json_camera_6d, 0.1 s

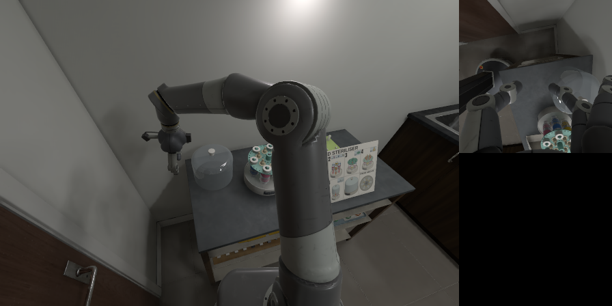R -213 40 751, -9 71 70, -5 -70 71, 52, tips 0 -38 176, 30 124 157, 0 37 178, -30 125 157. Base. Camera 905, 0 -71 -70
{"arm": {"position": [-0.213, 0.040, 0.751], "rotation": [-0.995, -0.025, -0.095, -0.050, -0.704, 0.708], "gripper": 0.052, "thumb": [0.000, -0.038, 0.176], "index": [0.030, 0.124, 0.157], "middle": [0.000, 0.037, 0.178], "ring": [-0.030, 0.125, 0.157]}, "base": [0.000, 0.000, 0.000]}

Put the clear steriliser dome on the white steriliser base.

{"arm": {"position": [-0.210, 0.039, 0.757], "rotation": [-0.996, -0.050, -0.071, -0.015, -0.705, 0.709], "gripper": 0.054, "thumb": [0.000, -0.040, 0.176], "index": [0.030, 0.124, 0.158], "middle": [0.000, 0.039, 0.178], "ring": [-0.030, 0.125, 0.156]}, "base": [0.000, 0.000, 0.000]}
